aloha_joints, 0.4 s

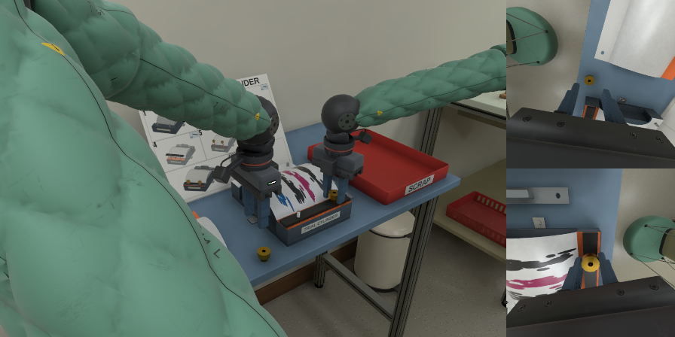R joints 127 53 -126 119 -74 75 139, 663 -268 77, -1 0 -100, -99 -14 1, 29. L joints 136 16 -130 111 -51 59 152, 661 -28 128, -1 0 -100, 100 -8 -1, 41. Torso joints 526. Base. Camera 150 355 597, 70 -52 -49, -60 -80 -2
[2.377, 0.286, -2.268, 1.934, -0.885, 1.026, 2.656, 0.38, 2.213, 0.925, -2.202, 2.083, -1.284, 1.315, 2.429, 0.26, 0.526, 0.000, 0.000, 0.000]

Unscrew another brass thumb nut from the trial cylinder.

[2.376, 0.286, -2.269, 1.934, -0.886, 1.026, 2.656, 0.38, 2.157, 0.946, -2.132, 2.081, -1.312, 1.353, 1.543, 0.14, 0.526, 0.000, 0.000, 0.000]
